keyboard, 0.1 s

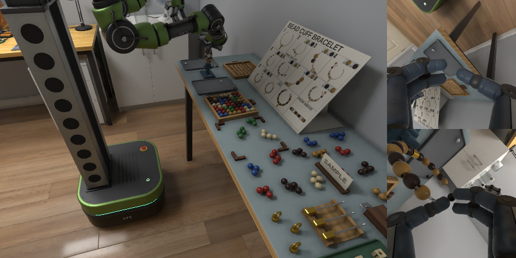R 68 361 1085, -28 52 81, -86 -51 4, 3, tips 0 -11 129, 12 11 131, -12 8 130. L -73 346 1361, 13 87 -48, 52 35 77, 13, tips 0 15 130, 12 -15 131, -12 -14 131. Base. Camera 1308, 0 63 77, 100 0 0

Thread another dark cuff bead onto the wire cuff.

R> f1 w1 x2 L> x1
